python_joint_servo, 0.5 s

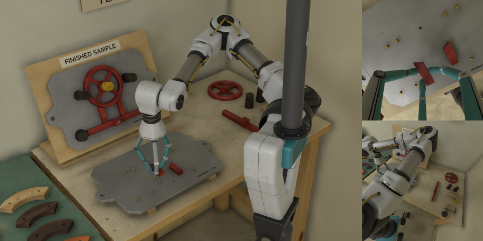R joints 111 31 -106 129 98 -76 -97, 442 -26 85, 1 -1 -100, -98 -20 -1, 24, tips 0 -17 199, 18 11 200, -15 8 199. Torso joints 330. Base. Camera -320 1039 1141, 44 -71 -55, -86 -51 -2
arm.servo_j([1.944, 0.540, -1.842, 2.252, 1.713, -1.335, -1.684])
arm.gripper.move(0.024)
arm.move_thumb(0.000, -0.017, 0.199)
arm.move_index(0.018, 0.011, 0.200)
arm.move_middle(-0.015, 0.008, 0.199)
torso.move(0.330)
base.move(0.000, 0.000, 0.000)

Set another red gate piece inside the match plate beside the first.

arm.servo_j([1.935, 0.540, -1.848, 2.252, 1.701, -1.329, -1.674])
arm.gripper.move(0.005)
arm.move_thumb(0.000, -0.012, 0.198)
arm.move_index(0.009, 0.005, 0.197)
arm.move_middle(-0.008, 0.008, 0.198)
